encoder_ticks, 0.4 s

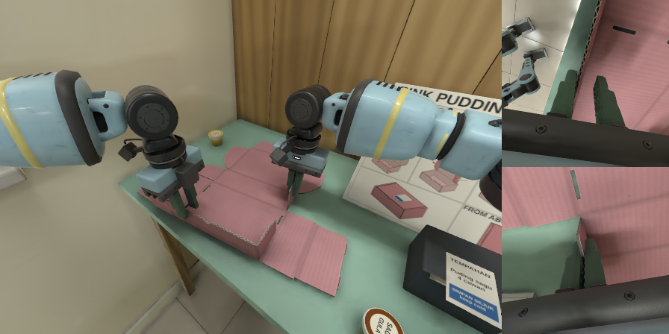R joints 129 20 -95 73 101 -89 82, 597 -105 48, -6 3 -100, 49 87 -1, 2. L joints 139 33 -102 97 108 -81 -57, 522 131 70, -6 -10 -99, 88 -48 0, 22. Torso joints 314. Base. Head 0 38. Camera 229 0 407, 79 0 -62, 0 -100 0
3521,2277,961,2882,3193,1030,2981,2,3625,2424,883,3156,3275,1124,1399,22,314,0,0,2048,2045,2480

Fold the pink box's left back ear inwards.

3552,2288,933,2996,3105,1061,3080,0,3667,2390,864,3061,3290,1081,1490,60,315,0,0,2048,2045,2480
